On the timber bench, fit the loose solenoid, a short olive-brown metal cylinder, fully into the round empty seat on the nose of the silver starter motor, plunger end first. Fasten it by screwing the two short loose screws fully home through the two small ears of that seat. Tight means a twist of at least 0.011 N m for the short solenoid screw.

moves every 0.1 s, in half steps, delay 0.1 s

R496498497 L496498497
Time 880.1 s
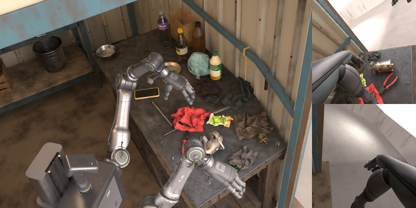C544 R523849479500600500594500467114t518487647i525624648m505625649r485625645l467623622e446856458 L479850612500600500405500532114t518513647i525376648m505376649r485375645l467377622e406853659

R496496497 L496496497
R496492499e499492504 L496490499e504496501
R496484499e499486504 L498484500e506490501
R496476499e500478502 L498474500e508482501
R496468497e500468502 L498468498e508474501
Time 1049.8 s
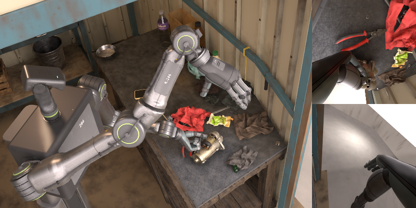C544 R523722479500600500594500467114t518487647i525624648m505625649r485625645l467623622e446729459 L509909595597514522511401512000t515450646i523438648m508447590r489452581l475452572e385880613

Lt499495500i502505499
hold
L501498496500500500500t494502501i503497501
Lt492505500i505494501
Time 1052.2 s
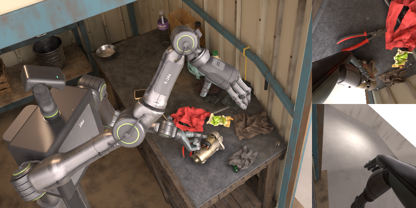C544 R523722479500600500594500467114t518487647i525624648m505625649r485625645l467623622e446729459 L509909595597514522511401512000t514448647i526441649m508447590r489452581l475452572e384880613

L501498496t494507500i502494500
Lt500508500i496493500
Lt507508500i491494500
Lt510506500i490496501
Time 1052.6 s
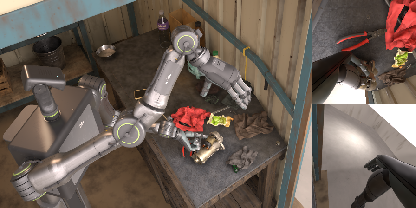C544 R523722479500600500594500467114t518487647i525624648m505625649r485625645l467623622e446729459 L509909595597514521512401512000t510455647i527432649m508447590r489452581l475452572e384880613

Lt508501500i494500500
Lt504496499i498505499
Lt501491498i501509498
Lt500491498i501509498
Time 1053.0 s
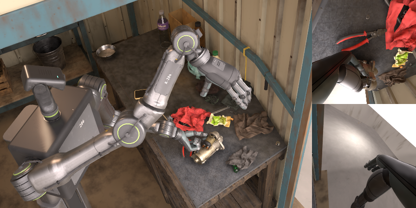C544 R523722479500600500594500467114t518487647i525624648m505625649r485625645l467623622e446729458 L509909595597514521512401512000t520456647i519432649m508447590r489452581l475452572e384880614

Lt498494499
hold
Lt497496499i501504499
Lt497496499i503504499
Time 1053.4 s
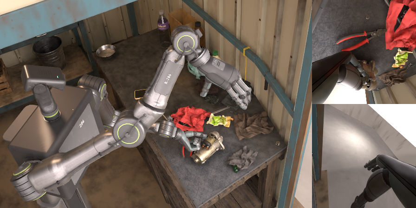C544 R523722479500600500594500467114t518487647i525624648m505625649r485625645l467623622e446729458 L509909595597514521512401512000t518452646i520437648m508447590r489452581l475452572e384880613

Lt497495499
Lt497494499i504505499
Lt498495500
hold
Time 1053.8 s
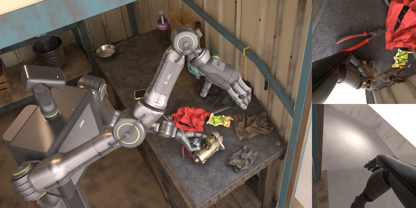C544 R523722479500600500594500467114t518487647i525624648m505625649r485625645l467623622e446729458 L509909595597514521512401512000t515448646i524440648m508447590r489452581l475452572e384880613

Lt499497500i501503500
Lt494504501i504495502
Lt492506501i506493502
Lt492507501i504492501
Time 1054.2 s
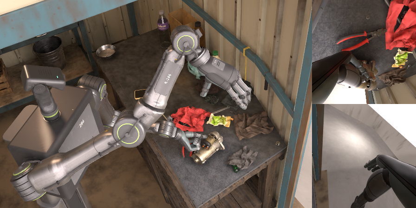C544 R523722479500600500594500467114t518487647i525624648m505625649r485625645l467623622e446729459 L509909595597514521512401512000t513447647i527440649m508447590r489452581l475452572e384880613

Lt498509500i499493500
Lt504510500i493494500
Lt509507500i489495500
Lt509503500i492498500
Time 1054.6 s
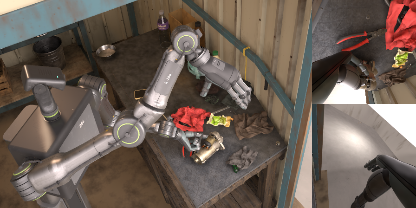C544 R523722479500600500594500467114t518487647i525624648m505625649r485625645l467623622e446729459 L509909595597514521512401512000t513457647i525431649m508447590r489452581l475452572e384880613

Lt505497499i496503499
Lt502493499i500507499
Lt501490499i501510499
Lt499493499
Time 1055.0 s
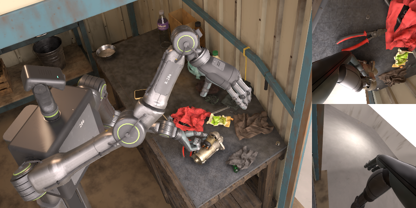C544 R523722479500600500594500467114t518487647i525624648m505625649r485625645l467623622e446729458 L509909595597514521512401512000t520454647i519434649m508447590r489452581l475452572e384880613

Lt498496499i501505499
Lt497496499
Li502504498
Lt497495499i503504499
Lt496494499i503505499
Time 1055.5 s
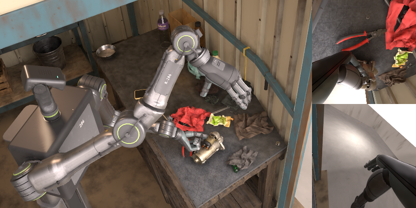C544 R523722479500600500594500467114t518487647i525624648m505625649r485625645l467623622e446729458 L509909595597514521512401512000t518451647i521437649m508447590r489452581l475452572e384880613

Lt496494499i503505499
Lt497494499i503505499
hold
Lt499500500i501499500
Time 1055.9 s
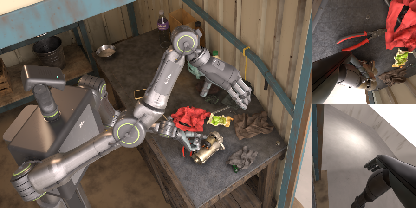C544 R523722479500600500594500467114t518487647i525624648m505625649r485625645l467623622e446729459 L509909595597514521512401512000t514446646i525443648m508447590r489452581l475452572e384880613

Lt496504501i503496501
Lt493507501i505493501
Lt493508501
Lt496509501i500494501
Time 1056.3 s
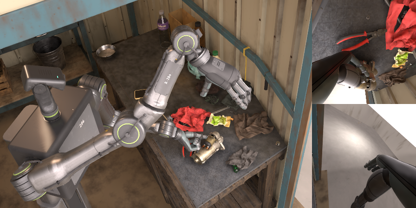C544 R523722479500600500594500467114t518487647i525624648m505625649r485625645l467623622e446729459 L509909595597514521512401512000t511449647i530436649m508447590r489452581l475452572e384880613

Lt502509500i495494500
Lt508506500i492494500
Lt501500500i499500500
Lt500500501i499500501
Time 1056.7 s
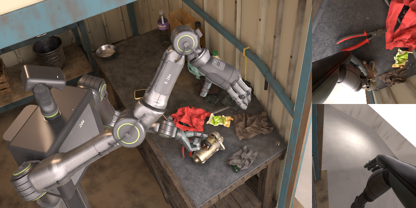C544 R523722479500600500594500467114t518487647i525624648m505625649r485625645l467623622e446729459 L509909595597514521512401512002t514458648i524430649m508447590r489452581l475452572e384880613

Lt504502500i495499500m500501498r500500498l500501499
Lt506503500
Lr499500498
Li498499500
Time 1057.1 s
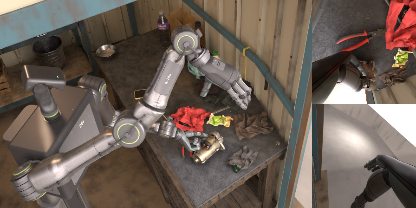C544 R523722479500600500594500467114t518487647i525624648m505625649r485625645l467623622e446729458 L509909595597514521512401512003t517459648i519430649m508448588r488452579l474453571e384880613

Lt500502500i499498500
Lr500500499
hold
L496496499i500499500
L490492500
L482486501500498500500r500500501
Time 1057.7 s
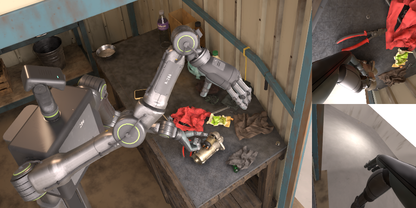C544 R524722479500600500594500467114t518487647i525624648m505625649r485625645l467623622e446729459 L509908595597514522511401512006t517461648i519428649m508448588r488452578l474453571e384880613

L476480498500494500500
L471474492500488500500
L467466479500480502500
L464460470499470504500t500499500i500501500
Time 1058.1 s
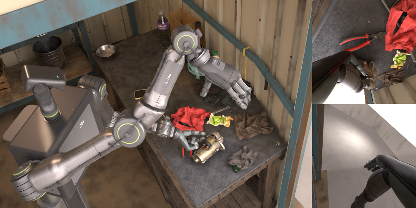C544 R523722479500600500594500467114t518487647i525624648m505625649r485625645l467623622e446729459 L505905594595515527511402513006t517461648i519428649m508448588r488452579l474453571e382881611

L471464463497462504500t500496500i500504500
L482474459497456504500
L494484459497452504500t500496500i500505500
L502490458497450504500t501500500i500501500
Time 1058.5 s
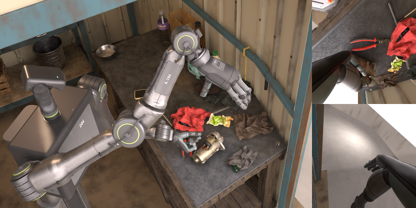C544 R523722479500600500594500467114t518487647i525624648m505625649r485625645l467623622e446729459 L501901589587517547511402517000t518457648i519432649m508448588r488452579l474453571e385886594

L506494458497450504500t501491497i501509497m500501498r500500498l501500499
L506496458497452506500t500499500i500501500m499500500r501500500l501500500
L506496460499452506500t500499500i500502500r501500500
L506494460497452506500t501492498i502509497m500500498r500500498l500500498
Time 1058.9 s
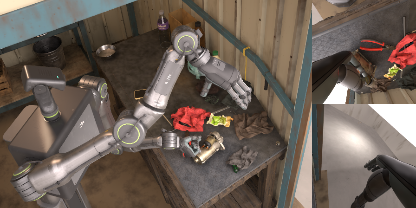C544 R523722479500600500594500467114t518487647i525624648m505625649r485625645l467623622e446729459 L501901584571521568508403521000t518455647i519435649m507448588r489452578l475453571e395888577

L508494461497452504500t502480492i504521491m500500496r499500496l500500497
L508494461497452504500t500502501i500498501m500500501r499500501l500500501
L510496461497452506500t500501500i499499500m500500501r499500500l501500500
L510496463497454506500t499502500i498499500m500500499r500499499l500499499
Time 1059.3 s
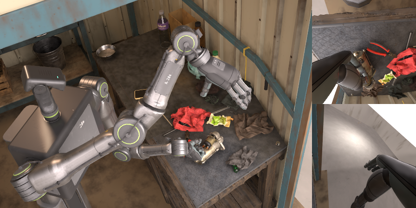C544 R523722479500600500594500467114t518487647i525624648m505625649r485625645l467623622e446729459 L502900579549523584505403524000t518453647i520437649m507448587r488452577l475453570e408887566

L509496467497460504500t500502501i499497501m500500501r500500501l500500501
L510500473497466504500m500500502
L513510482498476502500t500501501
L515518492
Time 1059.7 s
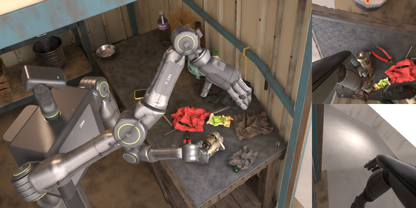C544 R524722479500600500594500467114t518487647i525624648m505625649r485625645l467623622e446729459 L504901575530525592502403526000t518455648i520434649m507448588r488452578l474453571e419884561

L512516498
hold
L500500498500500500500
R494498497 L498498498
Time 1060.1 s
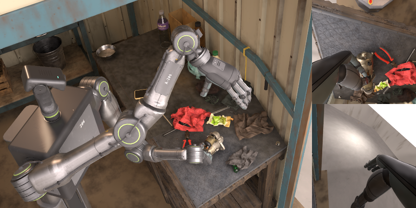C544 R523722479500600500594500467114t518487647i525624648m505625649r485625645l467623622e446729459 L505903574528525593501403526000t518455648i520434649m507448588r488452578l474453571e421883561

hold
hold
L501500504
L506502511498502500500
L510502514
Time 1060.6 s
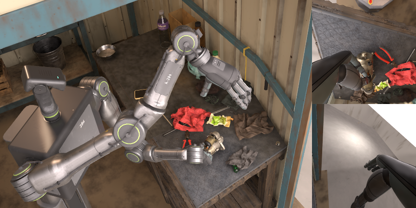C544 R523722479500600500594500467114t518487647i525624648m505625649r485625645l467623622e446729459 L506903575528525593501403526000t518455648i520434649m507448588r488452578l474453571e421883562

L510500514
L508498511
L507498507
L505498507
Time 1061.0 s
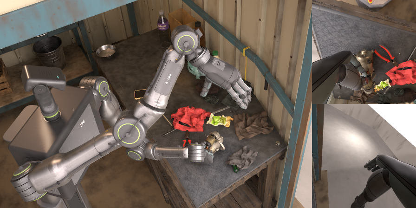C544 R524722479500600500594500467114t518487647i525624648m505625649r485625645l467623622e446729459 L508904577529526592502404527000t518455648i520434649m507448588r488452578l474453571e423883565

L505498507
L505498509
L507496509
hold
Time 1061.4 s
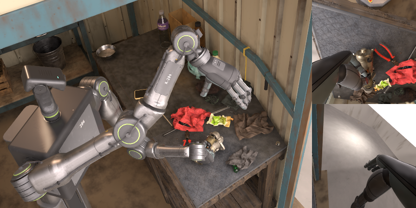C544 R523722479500600500594500467114t518487647i525624648m505625649r485625645l467623622e446729459 L509904578529526592502404527000t518455648i520434649m507448588r488452578l474453571e424883566

L501496504
L500498502
Li499499500
hold
hold
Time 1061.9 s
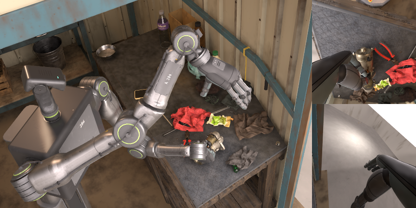C544 R523722479500600500594500467114t518487647i525624648m505625649r485625645l467623622e446729459 L509904579529526592502404527000t518455648i519434649m507448588r488452578l474453571e425882567

L498498502
L499498506
L499498508
L499496508
L499496508i499498500
L501496506
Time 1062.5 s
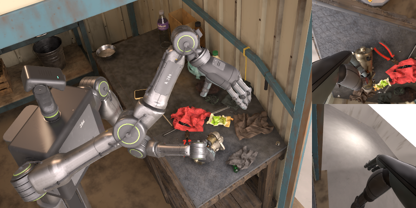C544 R523722479500600500594500467114t518487647i525624648m505625649r485625645l467623622e446729459 L510904580529526592502404527000t518455648i519434649m507448588r488452578l474453571e425882568

L503498507
hold
L503498505i499498501
hold
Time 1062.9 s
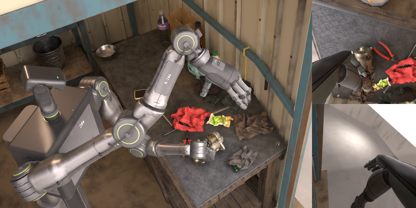C544 R523722479500600500594500467114t518487647i525624648m505625649r485625645l467623622e446729459 L510904581529526592502404527000t518455648i519435649m507448588r488452578l474453571e425882569

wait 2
Li499494502
hold
Li499493502
Li498493502
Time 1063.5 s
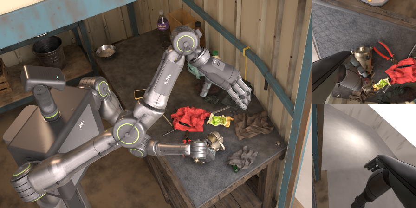C544 R523722479500600500594500467114t518487647i525624648m505625649r485625645l467623622e446729459 L510904581529526592502404527000t518455648i520436649m507448588r488452578l474453571e425882569

L499496496t500503500i498488502
L492488485t500507500i497483502
L500482472503498494500t500510500i497479501
L520480465506496487500t500511500i497478499
L540484466507494481500t500508500i499485499
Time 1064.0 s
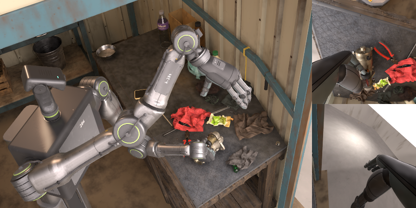C544 R524722479500600500594500467114t518487647i525624648m505625649r485625645l467623622e446729459 L510901578528524593499403525012t518465648i518421649m507448588r488452578l474453571e426882565

L553490474507496479500
L556496492505496483500i500501500
L549500510504498488500i501508500
L541504524i501509500
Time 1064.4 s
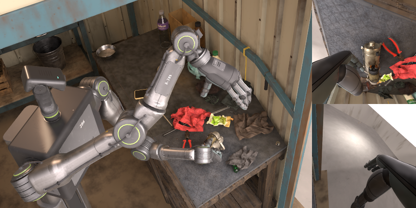C544 R524722478500600500594500467114t518487647i525624648m505625649r485625645l467623622e446729459 L519901576528518594489403522021t518469648i517413649m507448588r488452578l474453571e431880562

L534506529
L527506524
hold
L505500505
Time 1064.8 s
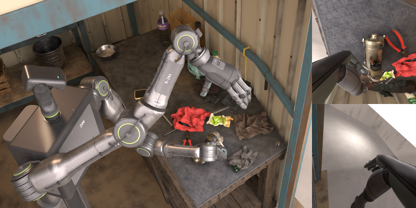C544 R523722479500600500594500467114t518487647i525624648m505625649r485625645l467623622e446729459 L525902580528517595488403521018t518469648i518418649m507448588r488452578l474453571e435878566

hold
hold
hold
L493490505
L490484511
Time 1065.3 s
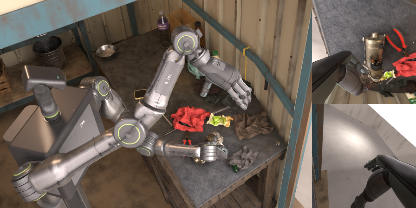C544 R523722479500600500594500467114t518487647i525624648m505625649r485625645l467623622e446729459 L525902580528517594488403522018t518469648i518419649m507448588r488452578l474453571e435878567

L488482514
L486484514
L488494510
L491500507
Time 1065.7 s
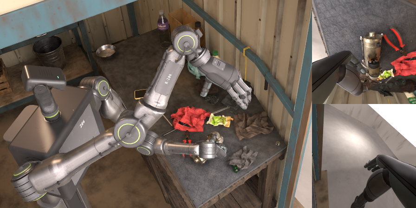C544 R524722479500600500594500467114t518487647i525624648m505625649r485625645l467623622e446729459 L523900583528518594488403522018t518469648i518419649m507448588r488452578l474453571e434879569

L496504501
L498506498
L499506496
L501508496
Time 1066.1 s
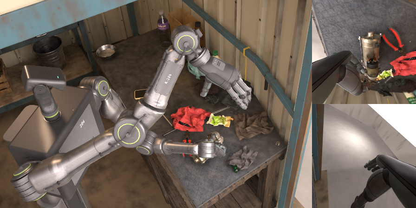C544 R524722479500600500594500467114t518487647i525624648m505625649r485625645l467623622e446729459 L523901583528517594488403522017t518469648i518421649m507448588r488452578l474453571e434879569

L501508496i499498501
L500508498
L498506498
Li500499500
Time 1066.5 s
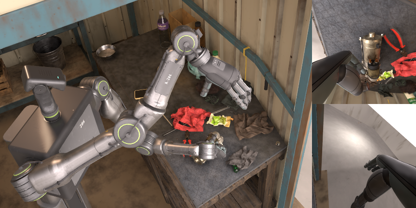C544 R524722479500600500594500467114t518487647i525624648m505625649r485625645l467623622e446729459 L523902583528517594488403521018t518469648i518419649m507448588r488452578l474453571e434879568

hold
hold
hold
L496500501
L495504505
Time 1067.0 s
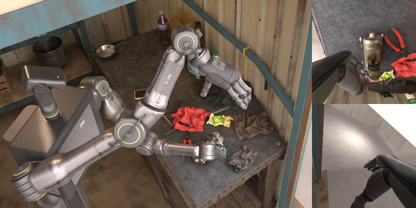C544 R524722479500600500594500467114t518487647i525624648m505625649r485625645l467623622e446729459 L523903582528518594488403522018t518469648i518419649m507448588r488452578l474453571e434879568

L493508507i500501500
L493508507
L491508507
L491506507
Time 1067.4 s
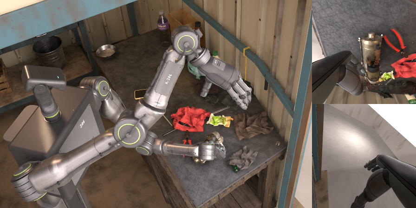C544 R524722479500600500594500467114t518487647i525624648m505625649r485625645l467623622e446729459 L523905583528518594488403522018t518469648i518418650m507448588r488452578l474453571e433879569

L493508505
L498506500i500502499
L505500493
L510488485
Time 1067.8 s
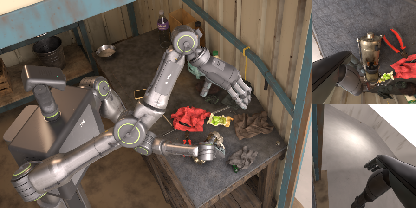C544 R523722479500600500594500467114t518487647i525624648m505625649r485625645l467623622e446729459 L522906584528517594488403521017t518469648i518420649m507448588r488452578l474453571e432879569

L510474485i500499500
L505466491
L496464499
L489468508
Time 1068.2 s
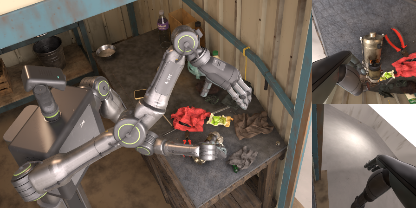C544 R524722479500600500594500467114t518487647i525624648m505625649r485625645l467623622e446729459 L524902582528518594488403522018t518469648i518419649m507448588r488452578l474453571e434878568

L486480510
L489494508
L494504501
L498510498
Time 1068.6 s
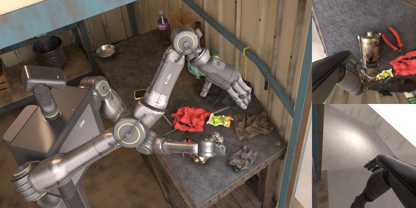C544 R523722479500600500594500467114t518487647i525624648m505625649r485625645l467623622e446729459 L523900584528518594488403522017t518469648i518421648m507448588r488452578l474453571e434879570

L501512496i499499501
L501514496i499497501
L500514498
L498514500i499494501
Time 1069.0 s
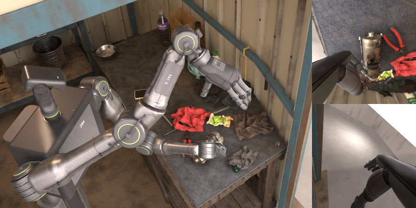C544 R524722478500600500594500467114t518487647i525624648m505625649r485625645l467623622e446729459 L523902583528517594488403522016t518469648i518423648m507448588r488452578l474453571e434879569

L495514503
L493512505i500495501
L491508507
L491506507i500499501
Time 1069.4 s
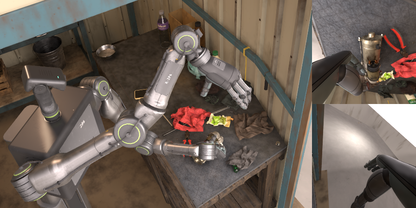C544 R524722479500600500594500467114t518487647i525624648m505625649r485625645l467623622e446729459 L523905584528517594488403522019t518469648i518416650m507448588r488452578l474453571e433879569

L493508503i500502500
L498508500i500503499
L505500491
L510488485
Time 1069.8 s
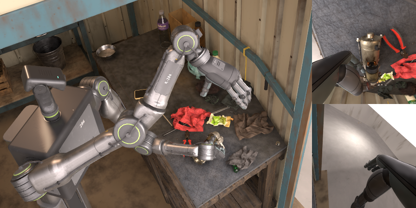C544 R523722479500600500594500467114t518487647i525624648m505625649r485625645l467623622e446729459 L523906584528517594488403521018t518469648i518419649m507448588r488452578l474453571e432879569

L510474485
L505466491
L496464499
L489466508
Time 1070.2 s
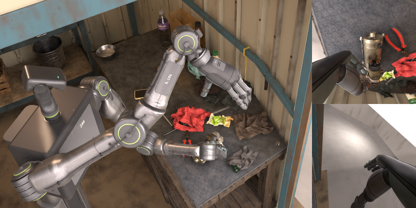C544 R524722479500600500594500467114t518487647i525624648m505625649r485625645l467623622e446729459 L524902582528518594488403522018t518469648i518419649m507448588r488452578l474453571e435878568

L486480512
L488494510
L493506503
L499510496
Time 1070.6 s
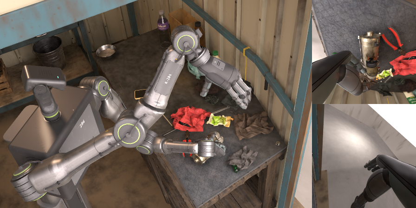C544 R523722479500600500594500467114t518487647i525624648m505625649r485625645l467623622e446729459 L523900584528518594488403522017t518469648i518420649m507448588r488452578l474453571e434879570

L501512494
L501514494i500497501
L500514498
L498514500i500496501
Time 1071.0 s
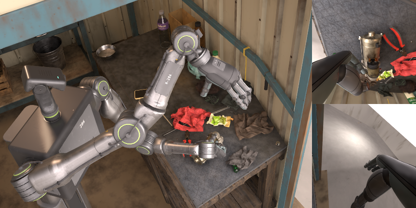C544 R524722479500600500594500467114t518487647i525624648m505625649r485625645l467623622e446729459 L524902583528517594488403522016t518469648i518423648m507448588r488452578l474453571e434879569

L493514503i499495501
L491512505i499496501
L491510507
L491508507i500499500
